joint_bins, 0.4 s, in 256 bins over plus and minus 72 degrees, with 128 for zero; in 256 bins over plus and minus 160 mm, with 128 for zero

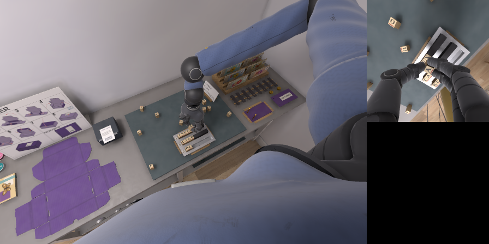R joints 83 43 -115 128 -68 -23 -50, 501 -201 117, 1 0 -100, -75 -66 -1, 7, tips 0 -17 176, 15 8 177, -15 18 179. Torso joints 898. Head -19 60. Camera 119 -29 896, 46 -16 -87, -33 -95 0

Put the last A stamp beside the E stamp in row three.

119 127 123 135 131 114 150 0 128 128 128 128 128 128 128 128 128 129 128 128
